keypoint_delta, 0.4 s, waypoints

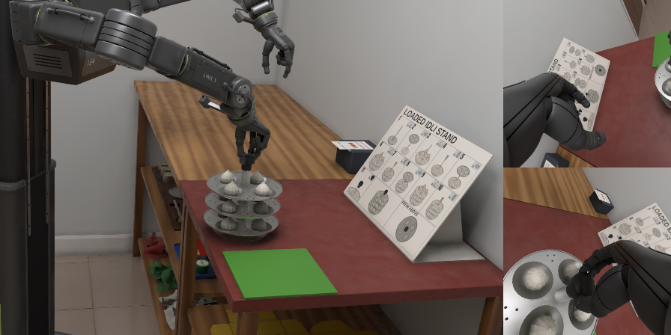R 38 515 1521, 0 100 -1, 61 1 79, 28, tips 9 19 104, 21 59 105, 7 61 105, -8 34 50, -18 34 45. L 97 353 1736, 0 100 0, -87 0 50, 25, tips 12 -13 104, 13 -65 105, 5 -37 62, -8 -34 56, -18 -33 50. Base. Camera 703, 3 33 94, 100 -9 0

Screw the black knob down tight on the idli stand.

R501507499498499524500499476t512535485i497483494m498481493r500501498l500502498 L502501500496499502503499498t500500500i500501500m500500500r500500499l500500500 B500500500
